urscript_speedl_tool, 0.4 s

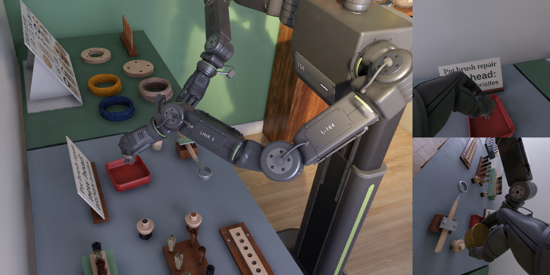R -20 692 1063, -48 87 12, -16 5 -99, 44, tips 12 13 104, 17 69 105, 3 69 106, -11 61 102, -23 64 92. L -177 740 913, -29 84 46, 84 -1 55, 6, tips 13 -27 104, 13 -53 105, 6 -38 52, -8 -35 47, -18 -35 43. Base. Camera 1707, 3 60 80, 100 -6 0

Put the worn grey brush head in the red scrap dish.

speedl(in_tool([0.001, 0.000, -0.001, 0.00, 0.00, 0.00]), a=5) # right
rq_move(164) # right
set_thumb([0.000, 0.000, 0.000]) # right
set_index([0.000, 0.000, 0.000]) # right
set_middle([0.000, 0.000, 0.000]) # right
set_ring([0.000, 0.000, 0.000]) # right
set_little([0.000, 0.000, 0.000]) # right
speedl(in_tool([-0.012, -0.001, 0.017, 0.00, 0.00, -0.01]), a=5) # left
rq_move(255) # left
set_thumb([0.000, 0.000, 0.000]) # left
set_index([0.000, 0.000, 0.000]) # left
set_middle([0.000, 0.000, 0.000]) # left
set_ring([-0.002, -0.004, -0.004]) # left
set_little([0.000, 0.000, 0.000]) # left
set_base([0.000, 0.000, 0.000])
